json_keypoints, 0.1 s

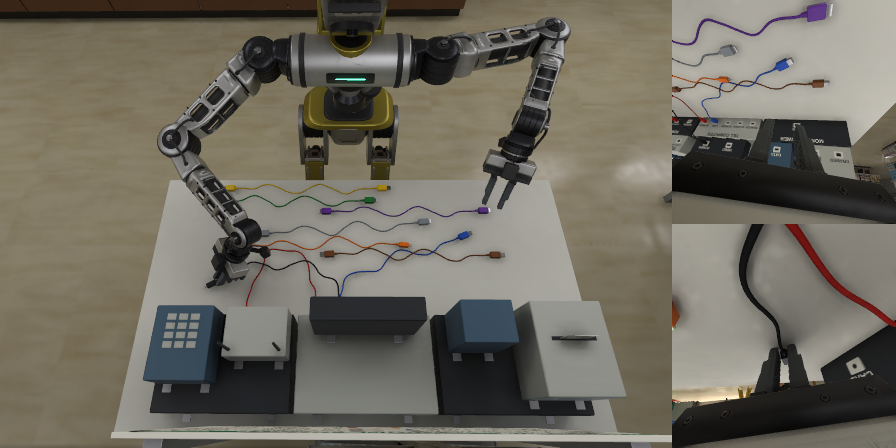R 519 -355 817, 29 -49 -82, 86 50 0, 12. L 359 368 978, 56 -20 -80, 35 94 0, 28. Base. Camera 861 -16 1864, -44 -2 -90, -2 100 -1
{"right": {"points": [484.8, -295.7, 915.2, 505.3, -363.0, 816.7, 532.9, -347.0, 816.7]}, "left": {"points": [291.7, 392.2, 1074.9, 367.0, 390.2, 978.4, 350.3, 345.2, 978.3]}, "base": [0.0, 0.0, 0.000]}

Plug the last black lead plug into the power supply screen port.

{"right": {"points": [482.2, -292.8, 939.2, 511.1, -355.7, 840.7, 527.9, -344.8, 840.7]}, "left": {"points": [291.8, 392.3, 1074.6, 367.1, 390.3, 978.1, 350.4, 345.4, 978.0]}}
